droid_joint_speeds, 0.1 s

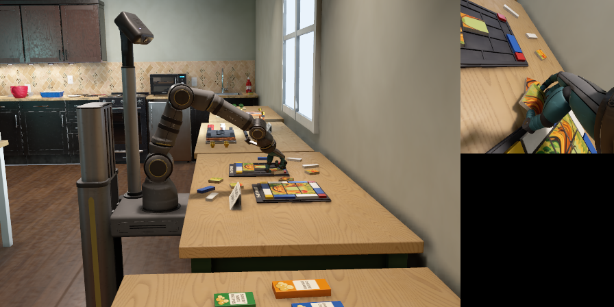R joints -3 12 6 109 31 29 -42, 504 131 46, -5 7 -100, 88 48 -1, 28, tips 13 12 91, 13 68 92, 5 37 53. Torso joints 453. Base. Camera 256 -1680 476, 4 98 -19, 100 -4 -1

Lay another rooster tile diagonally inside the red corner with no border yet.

[-1.47, 0.30, -0.72, -0.39, -1.59, -0.17, 2.60, 0.84, 0.000, 0.000, 0.000, 0.000, 0.000, 0.000, 0.000, 0.000, 0.000, 0.000, 0.000, 0.000, 0.00]
